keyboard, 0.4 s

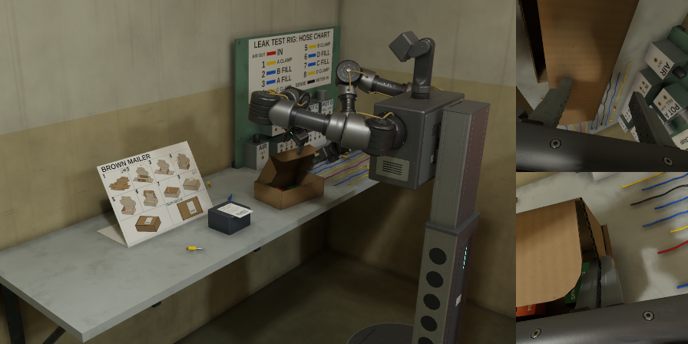R 253 770 2264, -53 60 60, 75 0 66, 2. L 151 682 2190, -3 78 62, -56 -53 64, 67. Base. Camera 1721, 0 34 94, 100 -1 0

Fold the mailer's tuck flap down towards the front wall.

R> d10 r10 s5 q1 l1 z12
